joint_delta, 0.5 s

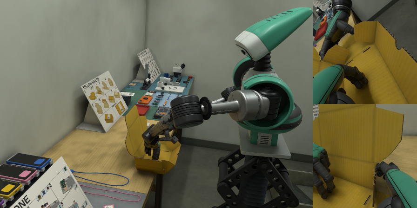R joints 20 52 -46 99 97 -22 -1, 446 -99 824, -9 72 -69, 96 24 12, 96, tips 15 -36 107, 20 132 105, 4 130 108, -13 131 105, -31 125 83. L joints 95 35 -127 94 -54 23 123, 436 50 817, 2 0 -100, -9 100 -1, 70, tips 15 -4 124, 24 -89 125, 6 -89 125, -10 -40 66, -21 -39 60. Torso joints 298. Base. Camera 204 1251 1540, 18 -92 -33, -97 -22 6

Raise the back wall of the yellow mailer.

R432491499552270639762500t500500500i502496503m500500500r500500500l500500500 L474494507478505504483504t499496501m498486502r500500500l500500500 T499 B500500500
